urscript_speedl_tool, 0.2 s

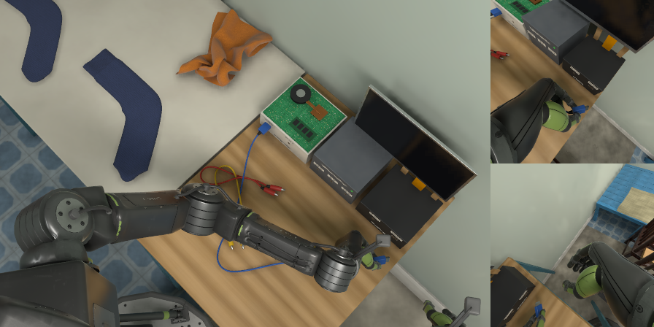R 377 1116 119, -4 78 63, 82 39 -43, 26, tips 15 26 124, 21 67 125, 4 67 126, -12 68 122, -28 70 109. L 287 1221 239, 64 74 -22, 18 -43 -89, 1, tips 16 -35 124, 16 -57 125, 7 -44 65, -10 -42 58, -22 -41 52. Base. Camera 1294, 0 93 36, 100 0 0

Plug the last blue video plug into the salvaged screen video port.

speedl(in_tool([0.000, 0.000, 0.000, 0.00, 0.00, 0.00]), a=5) # right
rq_move(186) # right
set_thumb([0.000, 0.000, 0.000]) # right
set_index([0.000, 0.000, 0.000]) # right
set_middle([0.000, 0.000, 0.000]) # right
set_ring([0.000, 0.000, 0.000]) # right
set_little([0.000, 0.000, 0.000]) # right
speedl(in_tool([0.011, 0.004, -0.009, -0.32, 0.13, -0.62]), a=5) # left
rq_move(254) # left
set_thumb([0.000, 0.000, 0.000]) # left
set_index([0.000, 0.000, 0.000]) # left
set_middle([0.000, 0.000, 0.000]) # left
set_ring([0.000, 0.000, 0.000]) # left
set_little([0.000, 0.000, 0.000]) # left
set_base([0.000, 0.000, 0.00])
